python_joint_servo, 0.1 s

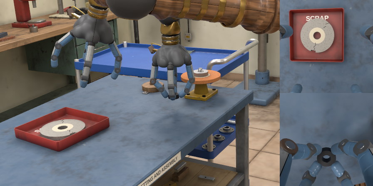R joints -6 91 -96 80 92 -84 -142, 605 254 65, 0 0 -100, -68 -73 -1, 33, tips 0 -26 177, 26 0 177, 0 27 177, -26 0 177. L joints 83 103 -87 111 -95 77 1, 652 562 215, 31 17 -93, 84 -52 18, 169, tips 0 94 179, 95 0 179, 0 -94 179, -94 0 179. Torso joints 247. Camera -636 1204 585, 80 -52 -31, -57 -82 -8
right.servo_j([-0.097, 1.589, -1.671, 1.390, 1.599, -1.467, -2.479])
right.gripper.move(0.033)
right.move_thumb(0.000, -0.026, 0.177)
right.move_index(0.026, 0.000, 0.177)
right.move_middle(0.000, 0.027, 0.177)
right.move_ring(-0.026, 0.000, 0.177)
left.servo_j([1.449, 1.795, -1.518, 1.938, -1.662, 1.344, 0.010])
left.gripper.move(0.169)
left.move_thumb(0.000, 0.094, 0.179)
left.move_index(0.095, 0.000, 0.179)
left.move_middle(0.000, -0.094, 0.179)
left.move_ring(-0.094, 0.000, 0.179)
torso.move(0.247)

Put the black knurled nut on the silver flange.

right.servo_j([-0.072, 1.656, -1.635, 1.409, 1.660, -1.516, -2.489])
right.gripper.move(0.018)
right.move_thumb(0.000, -0.021, 0.175)
right.move_index(0.016, 0.000, 0.173)
right.move_middle(0.000, 0.018, 0.173)
right.move_ring(-0.017, 0.000, 0.173)
left.servo_j([1.447, 1.796, -1.517, 1.937, -1.660, 1.346, 0.011])
left.gripper.move(0.170)
left.move_thumb(0.000, 0.095, 0.179)
left.move_middle(0.000, -0.095, 0.179)
left.move_ring(-0.095, 0.000, 0.180)
torso.move(0.246)
